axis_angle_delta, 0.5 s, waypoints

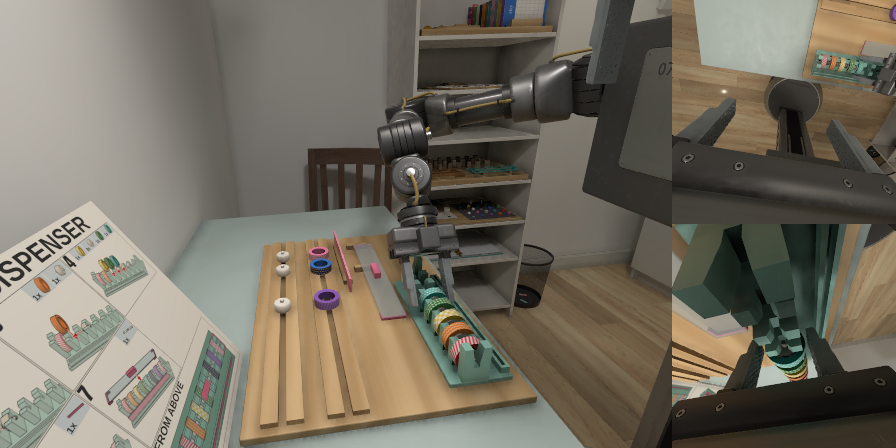R 430 -78 48, -4 57 -82, -100 -7 0, 52. L 365 174 391, 0 0 -100, 0 -100 0, 110. Camera 607 422 389, -4 -93 -37, -100 6 -4

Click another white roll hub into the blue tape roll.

right position: 2.2 -1.4 5.1; rotation: -0.01 -0.71 0.70 13.7
left position: 0.0 0.0 0.0
